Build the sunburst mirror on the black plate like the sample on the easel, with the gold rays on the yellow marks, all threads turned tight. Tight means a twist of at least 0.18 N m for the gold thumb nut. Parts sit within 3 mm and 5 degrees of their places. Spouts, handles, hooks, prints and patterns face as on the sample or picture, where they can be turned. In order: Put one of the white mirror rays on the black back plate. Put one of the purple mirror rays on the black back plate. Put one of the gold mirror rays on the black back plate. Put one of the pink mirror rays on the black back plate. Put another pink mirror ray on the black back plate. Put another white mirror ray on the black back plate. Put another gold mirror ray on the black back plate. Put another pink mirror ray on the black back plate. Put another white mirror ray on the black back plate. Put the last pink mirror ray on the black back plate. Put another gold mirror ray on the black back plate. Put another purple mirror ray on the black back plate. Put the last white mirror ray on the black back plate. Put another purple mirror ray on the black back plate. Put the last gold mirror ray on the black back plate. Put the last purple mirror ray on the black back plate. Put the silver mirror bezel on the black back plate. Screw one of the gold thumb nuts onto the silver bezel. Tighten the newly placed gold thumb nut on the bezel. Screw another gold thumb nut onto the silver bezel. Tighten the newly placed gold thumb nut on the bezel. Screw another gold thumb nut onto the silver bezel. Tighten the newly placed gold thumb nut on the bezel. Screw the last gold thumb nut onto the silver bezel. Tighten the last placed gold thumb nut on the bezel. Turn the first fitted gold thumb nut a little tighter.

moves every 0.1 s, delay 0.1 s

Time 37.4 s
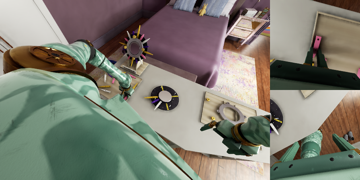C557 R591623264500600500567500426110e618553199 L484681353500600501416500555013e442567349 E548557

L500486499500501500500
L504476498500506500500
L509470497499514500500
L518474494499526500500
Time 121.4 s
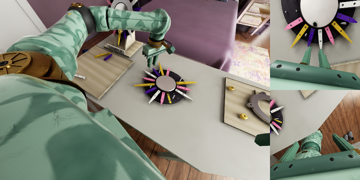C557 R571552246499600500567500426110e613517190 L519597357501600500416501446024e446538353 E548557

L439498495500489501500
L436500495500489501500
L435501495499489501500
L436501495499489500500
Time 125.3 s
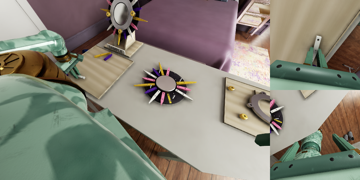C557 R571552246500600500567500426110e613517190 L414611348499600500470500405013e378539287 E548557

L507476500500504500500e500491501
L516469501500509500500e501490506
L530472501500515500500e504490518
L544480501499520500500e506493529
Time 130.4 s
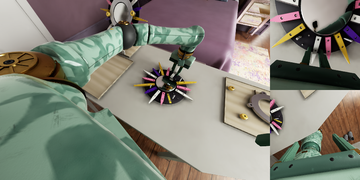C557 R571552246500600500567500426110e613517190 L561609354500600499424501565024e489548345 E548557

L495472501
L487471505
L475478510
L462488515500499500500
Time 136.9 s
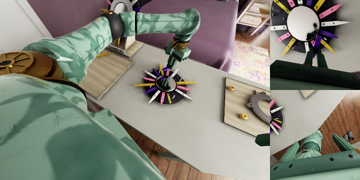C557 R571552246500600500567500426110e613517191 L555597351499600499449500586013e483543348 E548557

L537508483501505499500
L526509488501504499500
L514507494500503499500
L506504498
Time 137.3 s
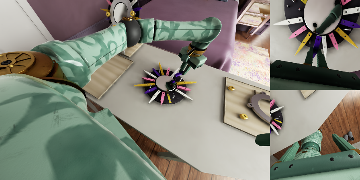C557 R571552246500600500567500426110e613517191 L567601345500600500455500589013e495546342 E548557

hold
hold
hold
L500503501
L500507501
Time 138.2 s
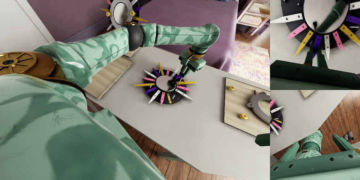C557 R571552246500600500567500426110e613517190 L568606346500600500455500589013e496549341 E548557

L499509499
L499506500
L500504500
L500503500
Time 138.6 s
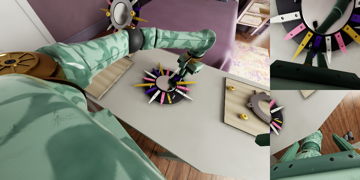C557 R571552246500600500567500426110e613517190 L568610346500600500455500589013e496551340 E548557

hold
hold
L500502499500500500511
hold
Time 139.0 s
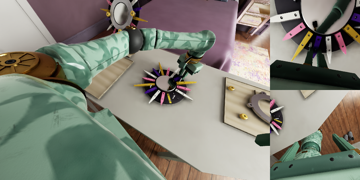C557 R571552246500600500567500426110e613517191 L568610346500600500455500589013e496551340 E548557

hold
hold
L499500500
L499495500
L499487500
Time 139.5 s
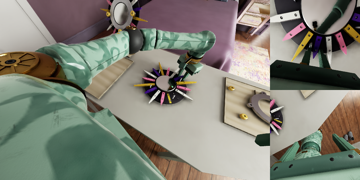C557 R571552246500600500567500426110e613517191 L568610346500600500455500589024e496551340 E548557

L496476501
L491469504
L480474509500501500500
L467482514
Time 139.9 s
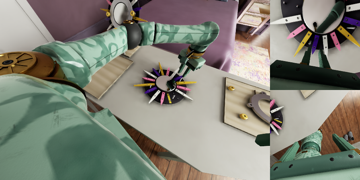C557 R571552246500600500567500426110e613517191 L565600347500600500455500589024e491545344 E548557

L453491520
L444496524
L440499525500501501500
L439500525
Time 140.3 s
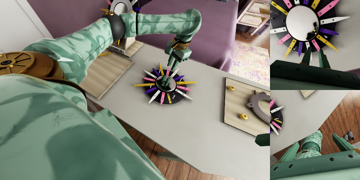C557 R571552246500600500567500426110e613517190 L544597356501600500456500590024e469544352 E548557

L439500525
L439500525
L439500526
L439500525500501500500
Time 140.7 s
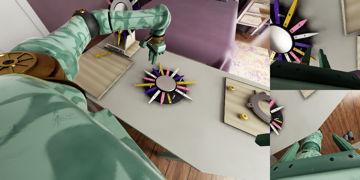C557 R571552246500600500567500426110e613517190 L518597367500600501456500590024e444543352 E548557

L439499525
L439499525
L440499525499501501500
L440500525
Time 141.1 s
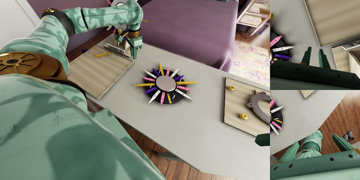C557 R571552246500600500567500426110e613517190 L491597378501600500457500591024e423540346 E548557

L440500525
L440500525
L440504525
L442507524501501500500
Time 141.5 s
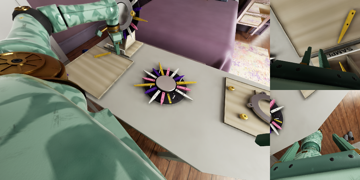C557 R571552246500600500567500426110e613517190 L465597389500600499458501591024e411537339 E548557

L449510521
L458511517
L471509511
L483505507
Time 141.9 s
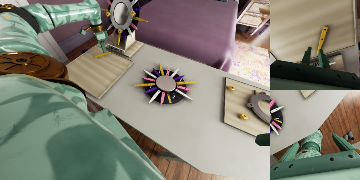C557 R571552246500600500567500426110e613517190 L444602397500600500459500591024e407535336 E548557

L492502503
hold
hold
hold
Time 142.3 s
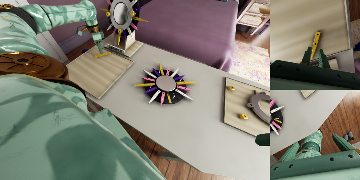C557 R571552246500600500567500426110e613517190 L441603399500600500459500591024e407535336 E548557

L499502499
L497506498
L496511497500500501500
L497514497
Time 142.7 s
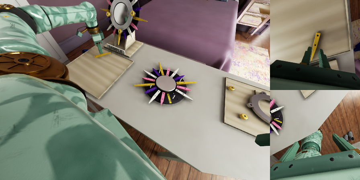C557 R571552246500600500567500426110e613517191 L440606398500600500459500591024e406535336 E548557

L498513497
L498511499
L499508500
L500505499
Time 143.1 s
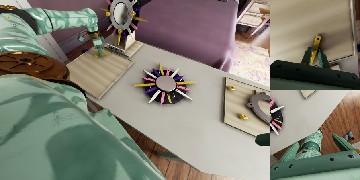C557 R571552246500600500567500426110e613517190 L440611398499600500459500591024e407536336 E548557

hold
hold
L500499500500500500476
hold
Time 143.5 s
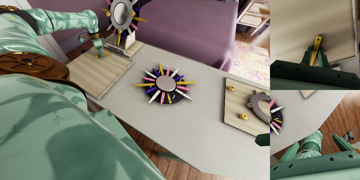C557 R571552246500600500567500426110e613517190 L440611397499600500459500591013e407536336 E548557

hold
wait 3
L499494500
L500486499500501500500
L505475495500504500500
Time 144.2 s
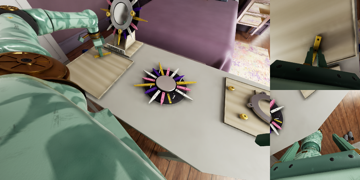C557 R571552246500600500567500426110e613517190 L440610397499600500459500591013e406536336 E548557

L511469490500508500500
L521472481500514500500
L531481472499519500500
L539490466499522500500
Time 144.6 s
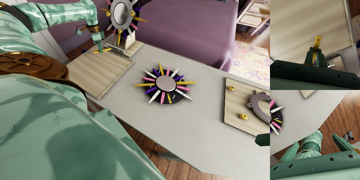C557 R571552246500600500567500426110e613517191 L447598391499600501475499597013e404533334 E548557

L544497461499522499500
L546500459499522499500
L547500459499523500500
L547500458499523500500
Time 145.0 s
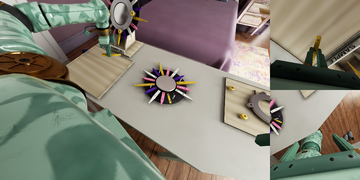C557 R571552246500600500567500426110e613517191 L466597375499600501508499600013e407535336 E548557

L547501458499522500500
L547501459499522499500e527510518
L547500459499523499500
L547499459499523499500
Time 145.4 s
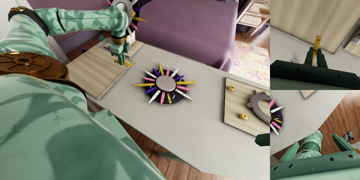C557 R571552246500600500567500426110e613517190 L486597357499600500541500591013e418539344 E548557

L546501458499522500500
L546500459500522500500
L546499459500522500500
L546499459499522499500
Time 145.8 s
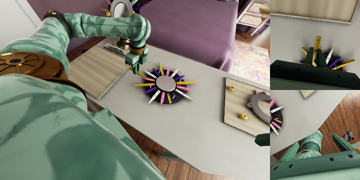C557 R571552246500600500567500426110e613517190 L507597339499600500569500572013e439545351 E548557

L546500459499522499500
L546500459500522499500
L546501459500522499500
L544503461499522499500
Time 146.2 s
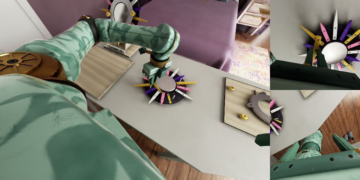C557 R571552246500600500567500426110e613517191 L527597321499600500589501545013e466549352 E548557

L540505465499522499500
L531507472500520499500
L522509480500517499500
L512507489499511500500
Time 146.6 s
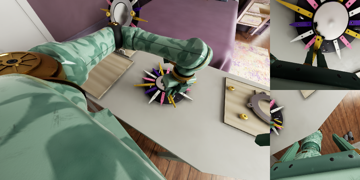C557 R571552246500600500567500426110e613517191 L543600307499600500599501515013e484553346 E548557

L505504495500505500500
hold
L500500499
hold
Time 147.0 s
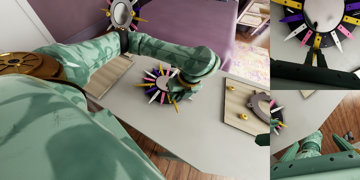C557 R571552246500600500567500426110e613517191 L546602305499600500600501507013e486554345 E548557

hold
L499503500499500499500
L498506501
L498509501
L498511500
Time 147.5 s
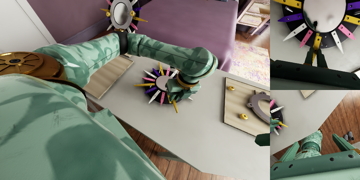C557 R571552246500600500567500426110e613517190 L545604306500600499600500507013e485556345 E548557

L499511500
L500509500
L500508500
L499506499
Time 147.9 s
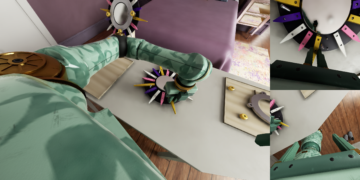C557 R571552246500600500567500426110e613517190 L545609306500600499600500507013e484560344 E548557

L499504500
L500503500
hold
hold
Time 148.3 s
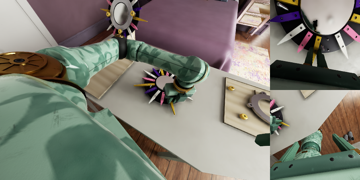C557 R571552246500600500567500426110e613517191 L545610306500600500600500507013e484560344 E548557

L499501499499500500511
hold
hold
hold
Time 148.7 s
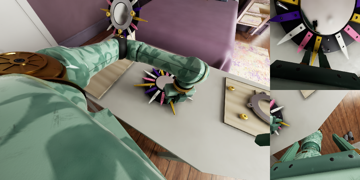C557 R571552246500600500567500426110e613517190 L545611306500600500600500507024e483561344 E548557

hold
L500494500
L499487500500499500500
L497476502500496500500
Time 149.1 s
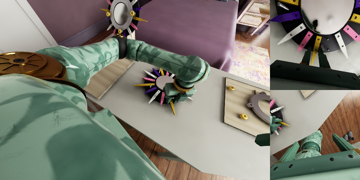C557 R571552246500600500567500426110e613517190 L545608306500600499600500508024e484559344 E548557

L492470506500491500500
L482474514500480500500e482479512
L471483521500470500500
L460491528500464501500
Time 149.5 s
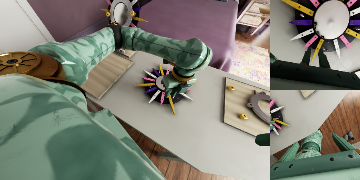C557 R571552246500600500567500426110e613517190 L537598311501600500593499536024e475550350 E548557

L452497532500462501500
L447500533500461501500
L446500533500460501500
L445500531500460501500
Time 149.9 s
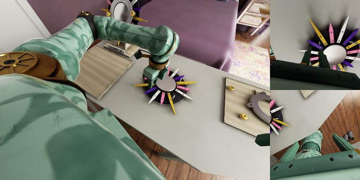C557 R571552246500600500567500426110e613517190 L516597325501600500558500582024e448544353 E548557

L444501530500461501500
L444501528500461501500
L444500526500461501500
L443500524500461501500
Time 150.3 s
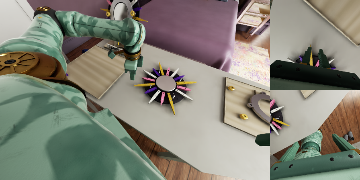C557 R571552246499600500567500426110e613517190 L491597338501600499502501600024e419539344 E548557

L442500523500461501500
L442500521500461501500
L442500519500461501500
L442499518500461501500
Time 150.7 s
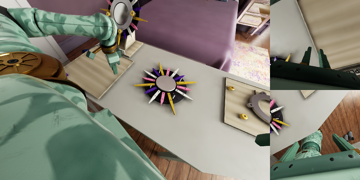C557 R571552246500600500567500426110e613517190 L466597347501600499445501583024e397532327 E548557

L441499516500461501500e471487459
L441500514500461501500e474490459
L441500513500462501500e479490461
L440499511500462501500e484489464
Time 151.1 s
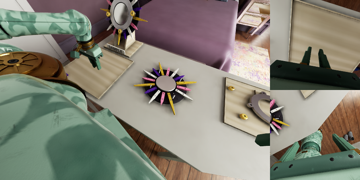C557 R571552246500600500567500426110e613517190 L440597353501600499407501538024e386526309 E548557

L439499509500461501500e487490467
L438500507501461501500e490491470
L438501506501462501500e493493474
L439503505500462501500e496494480
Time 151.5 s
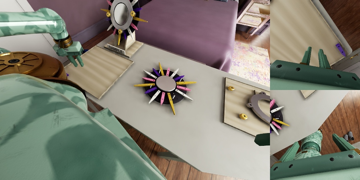C557 R571552246500600500567500426110e613517191 L414598357501600500402501479024e381523296 E548557

L440506503500461501500e497495485
L447508501500462501500e498497491
L456510500500464501500e500498496
L470508500500472501500e501497499
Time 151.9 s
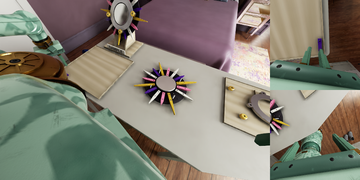C557 R571552246500600500567500426110e613517191 L390602358501600499429500429024e380521291 E548557

L482504500500481501500e500499499
L491501500501491501500e499501499
hold
L500500500500500500500
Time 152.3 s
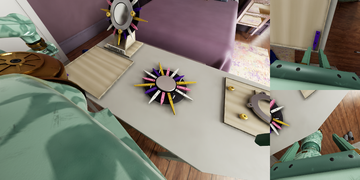C557 R571552246500600500567500426110e613517191 L385603358500600500443500418024e380521291 E548557

hold
hold
L503503498
L505506497
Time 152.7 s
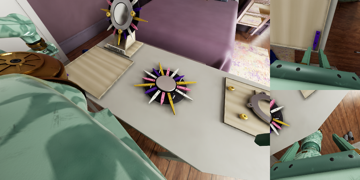C557 R571552246500600500567500426110e613517191 L386604357500600499443500418024e380521291 E548557

L505510498
L504513498501501501500
L503513498
L502510499
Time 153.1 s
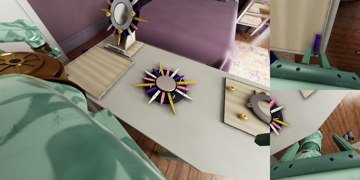C557 R571552246500600500567500426110e613517191 L387609357499600500443500418024e380523291 E548557

L501507500
L500504500
hold
hold
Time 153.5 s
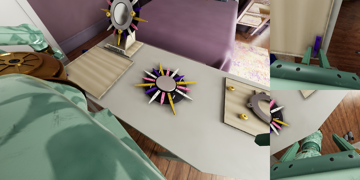C557 R571552246500600500567500426110e613517191 L388611357499600500442500418024e380524292 E548557

L500500500500500500476
hold
hold
hold
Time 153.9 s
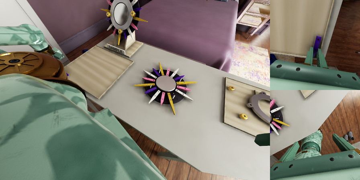C557 R571552246500600500567500426110e613517191 L388611357499600500442500418013e380524292 E548557

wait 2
L500494499
L501486499500501500500
L507476499500506500500e500492494
L515470499500513499500e501491495
